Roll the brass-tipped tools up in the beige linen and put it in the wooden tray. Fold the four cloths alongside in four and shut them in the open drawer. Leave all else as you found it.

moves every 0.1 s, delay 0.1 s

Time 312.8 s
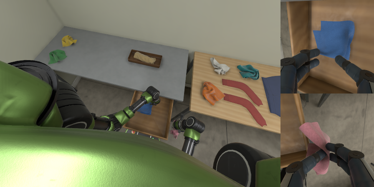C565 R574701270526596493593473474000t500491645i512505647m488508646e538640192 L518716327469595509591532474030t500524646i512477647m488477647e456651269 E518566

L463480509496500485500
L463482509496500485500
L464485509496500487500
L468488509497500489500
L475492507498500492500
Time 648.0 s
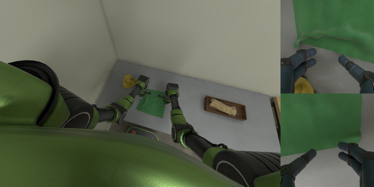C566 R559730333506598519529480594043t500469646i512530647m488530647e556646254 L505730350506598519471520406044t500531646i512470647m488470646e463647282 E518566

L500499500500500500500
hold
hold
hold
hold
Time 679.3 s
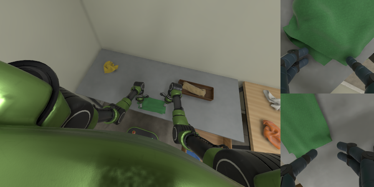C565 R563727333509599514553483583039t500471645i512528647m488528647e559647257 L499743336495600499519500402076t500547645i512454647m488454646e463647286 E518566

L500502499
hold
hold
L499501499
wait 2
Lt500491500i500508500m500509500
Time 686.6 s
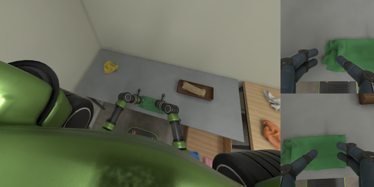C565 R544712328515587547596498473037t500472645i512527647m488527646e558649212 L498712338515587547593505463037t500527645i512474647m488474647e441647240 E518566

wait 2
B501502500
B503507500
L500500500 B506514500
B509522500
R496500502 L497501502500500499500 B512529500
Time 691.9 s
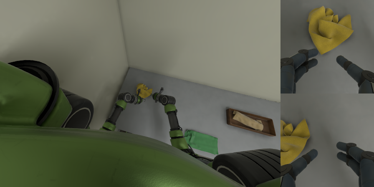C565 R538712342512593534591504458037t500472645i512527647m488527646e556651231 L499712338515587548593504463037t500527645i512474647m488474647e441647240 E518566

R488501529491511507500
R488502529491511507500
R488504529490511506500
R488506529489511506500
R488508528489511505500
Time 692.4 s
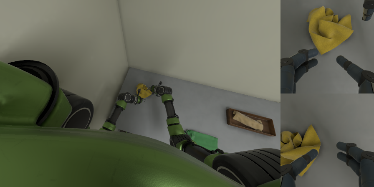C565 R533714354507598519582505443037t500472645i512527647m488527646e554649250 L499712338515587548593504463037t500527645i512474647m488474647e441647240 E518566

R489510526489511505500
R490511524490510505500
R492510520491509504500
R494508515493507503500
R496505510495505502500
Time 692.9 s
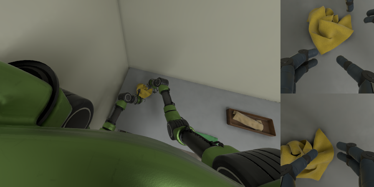C565 R529718363502600504573502432037t500472645i512527647m488527646e552644265 L499712338515587548593504463037t500527645i512474647m488474647e441647239 E518566

hold
R499501501
hold
hold
hold
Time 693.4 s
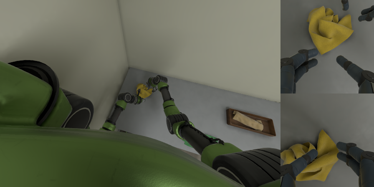C565 R528720366500600500570500429037t500472645i512527647m488527646e551641270 L498712338515587548593504463037t500527645i512474647m488474647e441647239 E518566

R500501500t500501500i500498500m500499500
R499502500t500506499i500494499m500495499
R498506501t500502500i500498500m500498500
R497509501t500500501i500501500m500500501
R497513502t500498501i500502500m500502501
R497515501m500501500
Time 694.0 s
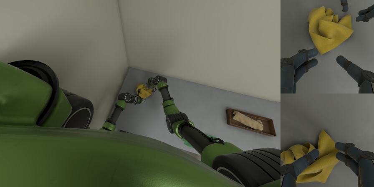C565 R527722366500600500570500429033t500474645i512524647m488525647e551640273 L499712338515587548593504463037t500527645i512474647m488474647e441647239 E518566

R498517501
R499517499501499501500
R500516499
R500514499
R500511499500500500500
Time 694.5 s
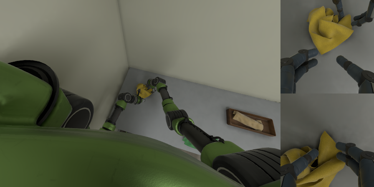C565 R527730367500600500571500430034t500474646i512525646m488525647e550638276 L499712338515587548593504463037t500527645i512474647m488474647e441647239 E518566

R500507499
hold
hold
hold
hold
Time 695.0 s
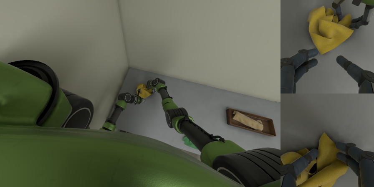C565 R526732367500600500571500429034t500474646i512525646m488525647e550637278 L499712338515587548593504463037t500527645i512474647m488474647e441647239 E518566

R500500499
R500501499
R500502499
R500503499
R501503499
R501503499
hold
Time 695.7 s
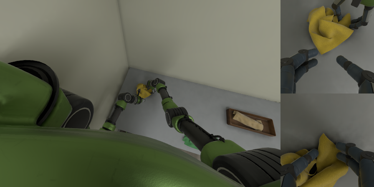C565 R526733367500600500571500429034t500474646i512525646m488525646e550637279 L499712338515587548593504463037t500527645i512474647m488474647e441647239 E518566

hold
hold
Rt500504500i500496500m500497501
Rt500505500i500495500m500496501
Rt500505500
Rt500505500i500495500m500496500
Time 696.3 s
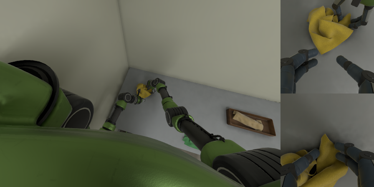C565 R527733368500600500571500430028t500477646i512522646m488523646e550636280 L499712338515587548593504463037t500527645i512474647m488474647e441647240 E518566

R500502498t500505500i500495500m500496500
R500501498t500505500i500495500m500496501
Rt500505500i500495500
R501502497t500505500i500495500m500496501
Rt500505500i500495500m500496500
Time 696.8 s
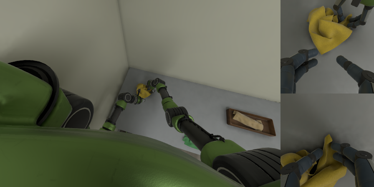C565 R526733367500600500571500430016t500483646i512515647m488518646e550637279 L499712338515587548593504463037t500527645i512474647m488474647e441647240 E518566

Rt500505500i500495500m500496500
Rt500505500i500495500m500496500
Rt500505500i500495500m500496501
Rt500505500i500495500m500496501
Rt500505500i500495500m500496501
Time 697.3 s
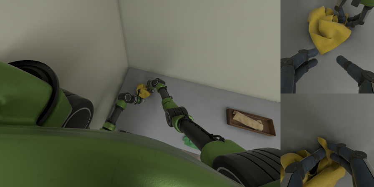C565 R527733367500600500571501429002t500490646i512508647m488511646e550637279 L499712338515587548593504463037t500527645i512474647m488474647e441647240 E518566

Rt500506500i500494500m500496501
Rt500507499i500493499m500495500
Rt500502499i500495499m500493500
R501503498t500506498i500494498m500496499
Rt500510496i500492496m500494497
R500502498t500513494i500489495m500493496
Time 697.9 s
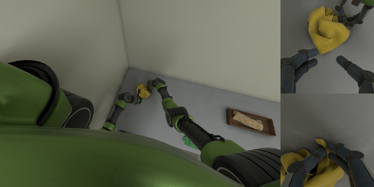C565 R527733368500600500571501429000t500490647i512507648m488508648e550637279 L499712338515587548593504463037t500527645i512474647m488474647e441647240 E518566

Rt500513494m500492496
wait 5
R501503497
hold
hold
R501502498
hold
hold
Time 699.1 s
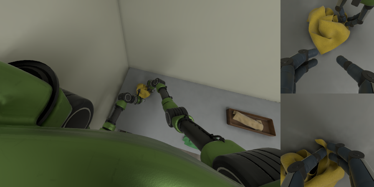C565 R527733368500600500571501429000t500491647i512508648m488509647e550637279 L499712338515587548593504463037t500527645i512474647m488474647e441647240 E518566

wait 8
R501499498
R501498497500501500500
R503494496
R505489495500502500500
R508486493500503500500
R511485491500505499500
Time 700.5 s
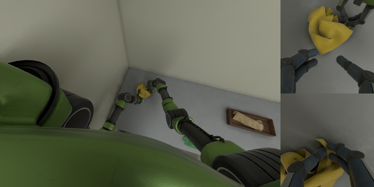C565 R527731366500600500570500429000t500491647i512508648m488509647e550638276 L499712338515587548593504463037t500527645i512474647m488474647e441647239 E518566

R513488488500506500500
R515491486500508500500
R516494485500508500500
R517496484500508500500
R517497483500507500500
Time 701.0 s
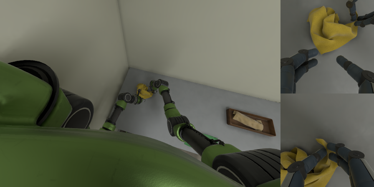C565 R533727361500600500562500422000t500491647i512508648m488509647e553644265 L499712338515587548593504463037t500527645i512474647m488474647e441647239 E518566

R517497483500507500500
R516498483500507500500
R516498483500507500500
R516499482500507499500
R516498483500507499500
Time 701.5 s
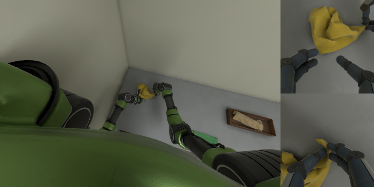C565 R539726355500600500555500416000t500491647i512508648m488509647e555647257 L498712338515587548593504463037t500527645i512474647m488474647e441647240 E518566

R515499482500507500500
R515499482500507500500
R515499482500507500500
R515500482501507500500
R515500482501506500500
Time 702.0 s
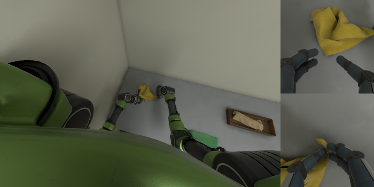C565 R546726348500600500546500411000t500491647i512508648m488509647e556649248 L499712338515587548593504463037t500527645i512474647m488474647e441647240 E518566

R515500481502506500500
R514500481502506501500
R514500481502506501500
R514500481501506501500
R514500480501506500500
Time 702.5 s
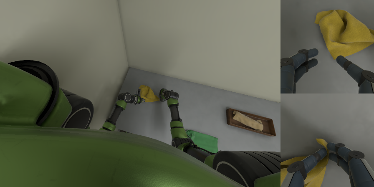C565 R552726341499600503538503407000t500491647i512508648m488509647e557650239 L498712338515587548593504463037t500527645i512474647m488474647e441647240 E518566

R514500481501506500500
R513500481502507500500
R513500481502507500500
R513500480502506500500
R512501481501505500500
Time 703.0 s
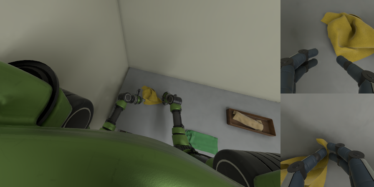C565 R558726333499600505528505404000t500491647i512508648m488509647e556651228 L499712338515587548593504463037t500527645i512474647m488474647e441647240 E518566

R510501483501505500500
R507501487501504500500
R505500491
R503500495
hold
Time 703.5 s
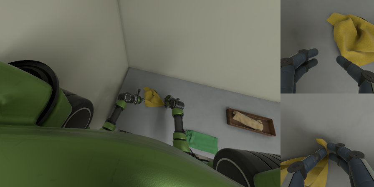C565 R562726327499600506523507403000t500491647i512508648m488509647e556650223 L499712338515587548593504463037t500527645i512474647m488474647e441647240 E518566

hold
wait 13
L502499499499501501500t500499500i500502500m500502500
L504500498498501501500t500497499i500503499m500503499
L509500496495502503500t500487496i500510497m500510497
L514502494492504504500t500497499i500503499m500503499
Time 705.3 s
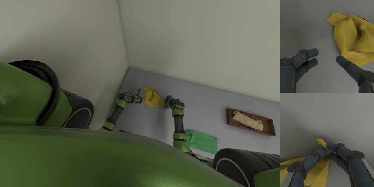C565 R562726327499600507523507403000t500491647i512508648m488509647e556650223 L499712338515587547592505462034t500526645i512475646m488475646e441647241 E518566

L518503493489505505500t500489497i500508498m500509498
L521504493488506506500t500505503i500497502m500497502
L521506493487506507500t500505502
L521507493486507507500
L520508493486507506500
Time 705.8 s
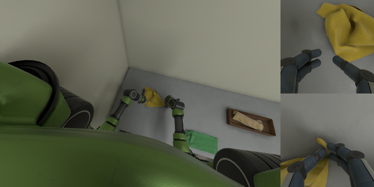C565 R562726327499600506523507403000t500491647i512508648m488509647e556650223 L506714335511594533589506455025t500521645i512479646m488479646e443649250 E518566

L519509493486507506500
L518511492486507506500
L517512493486507505500
L515513493487507504500
L512513494488506504500
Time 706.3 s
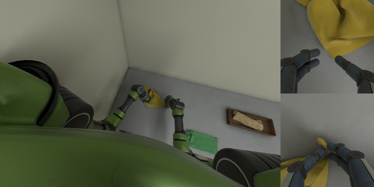C565 R562726327499600507523507403000t500491647i512508648m488509647e555650223 L514719332504599513584504446030t500524645i512478647m488477647e450651263 E518566

L509511496491505503500
L506507497494503502500
L503504498497502501500
hold
hold
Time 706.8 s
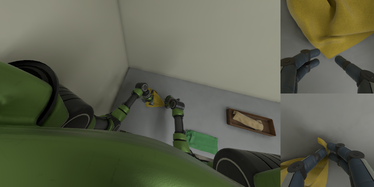C565 R562726327499600506523507403000t500491647i512508648m488509647e555650223 L518723330500600500580500440030t500524645i512478647m488477647e456650270 E518566

hold
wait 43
L500500499
L501502499
L501504499500499500500
L502507499
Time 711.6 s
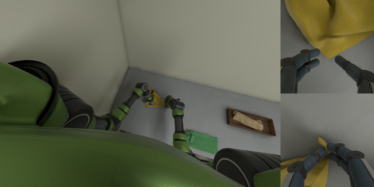C565 R562726327499600507523507403000t500491647i512508648m488509647e555650223 L518724330500600500580500440030t500524645i512478647m488477647e456650271 E518566

L502509498500498500500
L502511498500498499500
L502512498500498499500
L501512499
L500512499500499500500
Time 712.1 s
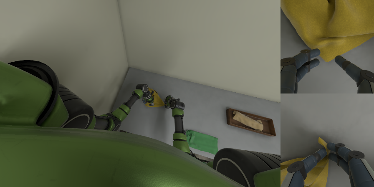C565 R562726327499600507523507403000t500491647i512508648m488509647e555650223 L519727330500600500581499442030t500524645i512478647m488477647e456650272 E518566

L500511499
L500508499
L500505500
hold
L499501499
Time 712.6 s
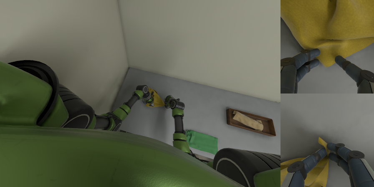C565 R562726327499600507523507403000t500491647i512508648m488509647e555650223 L519732330500600500582499442030t500524645i512478647m488477647e457650273 E518566

hold
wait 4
L500501499
L500502499
L500503499
L500503500
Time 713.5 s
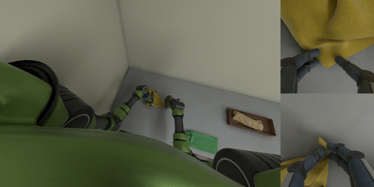C565 R562726327499600507523507403000t500491647i512508648m488509647e555650223 L519733330500600499582499442030t500524645i512478647m488477647e457650273 E518566

L499503500
L499504499
hold
Li500498501
L500503499500500500500
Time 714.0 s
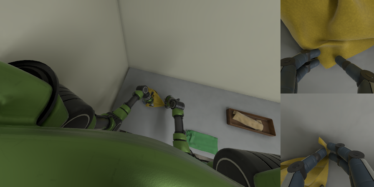C565 R562726327499600507523507403000t500491647i512508648m488509647e556650223 L519733330500600500582500442029t500524645i512478646m488478646e458650273 E518566

hold
Lm500499500
L499503499
Lt500496500i500503501m500504500
hold
L499502499m500504500
Lt500496500i500504500m500504500
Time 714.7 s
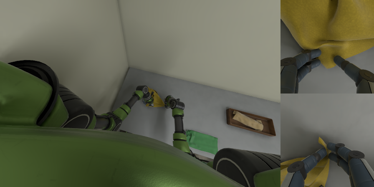C565 R562726327499600507523507403000t500491647i512508648m488509647e555650223 L519733330500600500582500442024t500521645i512480646m488480646e458650273 E518566

Lt500496500m500504500
Li500504500m500504500
Lt500496501i500503501m500504501
Li500503501m500504500
Lt500496500i500503501m500505500
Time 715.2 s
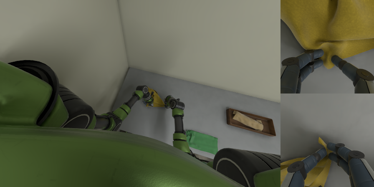C565 R562726327499600507523507403000t500491647i512508648m488509647e555650223 L519733330500600500582500442013t500515646i512485646m488486647e457650273 E518566

Lt500495500i500504501m500505500
Lt500495500i500504500m500505500
Lt500495500i500504500m500505500
L499503498t500495500i500504500m500505500
Lt500495500i500504501m500505500
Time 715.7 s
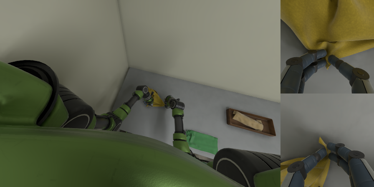C565 R562726327499600507523507403000t500491647i512508648m488508647e555650223 L519733330501600500582500442002t500510646i512490646m488492647e457650273 E518566

Lt500495500i500504501m500505500
Lt500500499i500505500m500506499
L499503499t500500499i500506500m500504499
Li500506499m500502499
L499502498t500496499i500501499m500503499
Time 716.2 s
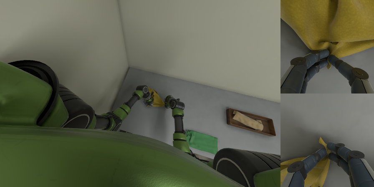C565 R562726327499600507523507403000t500491647i512508648m488508647e556650223 L519733330501600500582500442000t500510646i512496647m488495647e458650273 E518566

Lt500492497i500502498m500505497
Lt500489495i500505497m500508496
hold
Lt500490496
L499503499
hold
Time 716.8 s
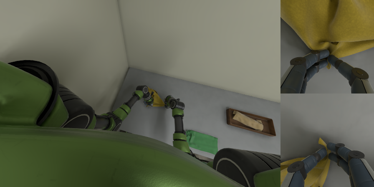C565 R562726327499600507523507403000t500491647i512508648m488508647e555650223 L519733330500600500582500442000t500509646i512495646m488495647e457650273 E518566

hold
hold
L499502499
hold
hold
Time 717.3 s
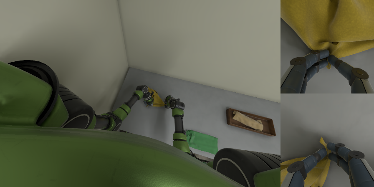C565 R562726327499600507523507403000t500491646i512508648m488508647e555650223 L519733330501600500582500442000t500509646i512495646m488495647e458650273 E518566

hold
L499503498
hold
hold
L499502499
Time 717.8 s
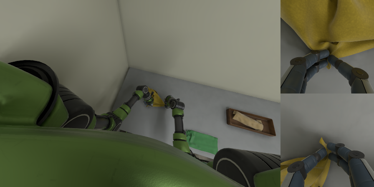C565 R562726327499600507523507403000t500491646i512508648m488508647e555650223 L519733330501600500582500442000t500509646i512495646m488495647e458650273 E518566

hold
hold
hold
L499503498
hold
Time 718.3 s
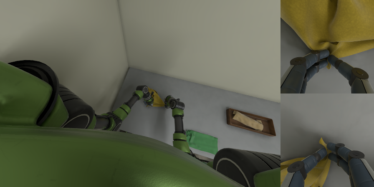C565 R562726327499600507523507403000t500492646i512508648m488508647e555650223 L519733330500600500582500442000t500509646i512495646m488495647e457650273 E518566

hold
hold
hold
hold
hold
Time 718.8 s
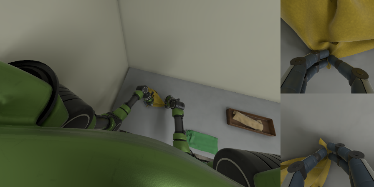C565 R562726327499600507523507403000t500492646i512508648m488508647e555650223 L519733330501600500582500442000t500509646i512495646m488495647e457650273 E518566

L499501499
R499498500 L499498499
R499497500 L499492499
R498495501500499501500 L499486499
R497493501499498500500 L499480499
R497491502499498500500 L499477499
R496489503499498500500 L499475500501499500500
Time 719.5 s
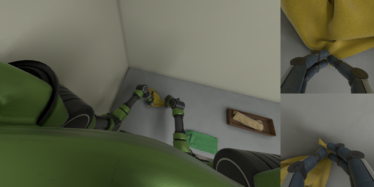C565 R561725327498600506524506403000t500492646i512507648m488508647e555650223 L519728330500600500582500442000t500509646i512495646m488495647e457650272 E518566

R496487504500498500500 L499474501502499500500
R495485506501498499500 L498474501503498500500
R494482507502498499500 L497475501503498499500
R493480508502498498500 L495476502503498499500
R493478509 L494476503504498498500
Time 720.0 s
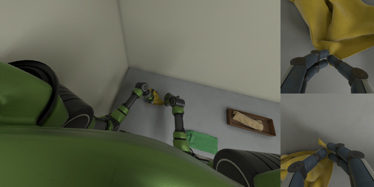C565 R559718330499600507527507404000t500492646i512507648m488508647e556650224 L518717331501600504583501444000t500509646i512495646m488495647e454651268 E518566

R493478509502499499500 L494477504504498499500
R493477510502499499500 L494478504504498499500
R493478509502498499500 L494479504503498499500
R494477510502498499500 L494480504503498499500
R494477510502498499500 L493481503503498499500
